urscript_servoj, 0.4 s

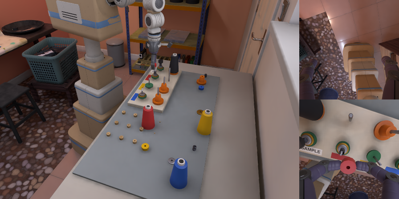R joints 4 139 -119 134 16 7 -138, -68 -528 968, 0 1 -100, -88 -47 0, 21, tips 0 -21 130, 0 17 130. L joints 120 3 -121 74 -70 36 -111, 454 133 1057, 0 0 -100, 0 -100 0, 126, tips 0 75 146, 0 -74 147. Torso joints 548. Base. Camera -870 -1050 1480, 66 45 -60, 56 -83 0
servoj([0.0707, 2.4181, -2.0707, 2.3456, 0.2721, 0.1152, -2.4140]) # right
rq_move(212) # right
set_thumb([0.000, -0.021, 0.130]) # right
set_index([0.000, 0.017, 0.130]) # right
servoj([2.0873, 0.0537, -2.1163, 1.2839, -1.2178, 0.6199, -1.9422]) # left
rq_move(0) # left
set_thumb([0.000, 0.075, 0.146]) # left
set_index([0.000, -0.074, 0.147]) # left
set_torso([0.548])
set_base([0.000, 0.000, 0.0000])

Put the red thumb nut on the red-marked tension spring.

servoj([0.0724, 2.4179, -2.0735, 2.3447, 0.2732, 0.1161, -2.4158]) # right
rq_move(242) # right
set_thumb([0.000, -0.016, 0.127]) # right
set_index([0.000, 0.009, 0.127]) # right
servoj([2.0881, 0.0552, -2.1147, 1.2875, -1.2180, 0.6180, -1.9401]) # left
set_base([0.023, 0.004, -0.0002])
